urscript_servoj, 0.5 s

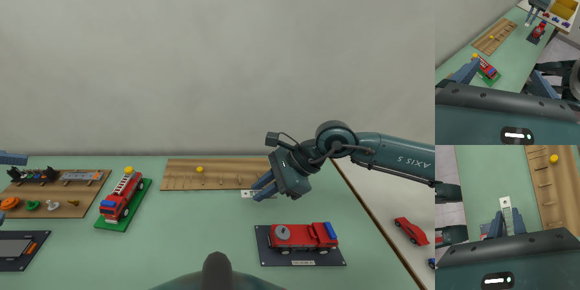R joints 76 58 -83 121 -82 59 -32, 382 -103 130, 1 57 -82, 100 0 1, 21. L joints -29 56 65 127 -57 91 -43, 290 335 278, 38 -73 -56, -90 -42 -6, 110. Torso joints 311. Base. Head 0 40. Camera 114 0 509, 77 0 -64, 0 -100 0
servoj([1.3281, 1.0073, -1.4456, 2.1181, -1.4257, 1.0285, -0.5594]) # right
rq_move(207) # right
servoj([-0.5025, 0.9729, 1.1266, 2.2166, -0.9879, 1.5871, -0.7462]) # left
rq_move(0) # left
set_torso([0.311])
set_base([0.000, 0.000, 0.0000])
set_head([-0.0016, 0.6969])

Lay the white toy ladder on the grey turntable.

servoj([1.2535, 1.3524, -1.4293, 2.3571, -1.3728, 0.9957, -0.6894]) # right
rq_move(254) # right
servoj([-0.5027, 0.9733, 1.1265, 2.2167, -0.9888, 1.5869, -0.7458]) # left
set_base([0.000, 0.000, 0.0001])
set_head([0.0006, 0.6968])
